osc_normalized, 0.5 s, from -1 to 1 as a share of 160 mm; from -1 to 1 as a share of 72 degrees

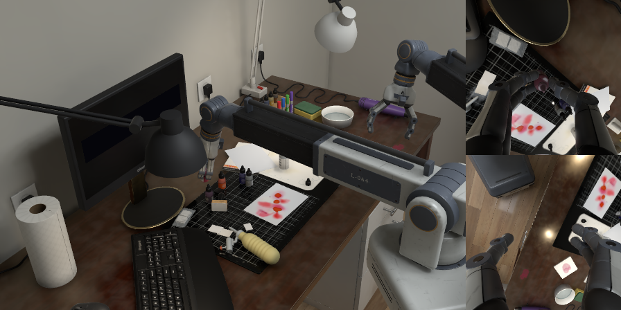R 573 54 236, -10 22 -97, 31 93 18, 93, tips 0 -58 146, 12 53 147, -12 53 147. L 638 609 134, 22 16 -96, 97 -14 20, 15, tips 0 16 145, 12 -15 146, -12 -18 147. Camera -788 723 1113, 83 -12 -54, -17 -98 -4

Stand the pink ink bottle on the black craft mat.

[0.089, 0.071, -0.220, 0.176, 0.115, -0.265, 0.00, 0.000, 0.082, 0.000, 0.000, -0.069, -0.001, 0.000, -0.069, -0.001, 0.049, -0.737, -0.033, 0.007, 0.010, -0.133, 1.00, 0.000, 0.000, 0.001, 0.000, 0.002, -0.003, 0.000, 0.006, -0.003]
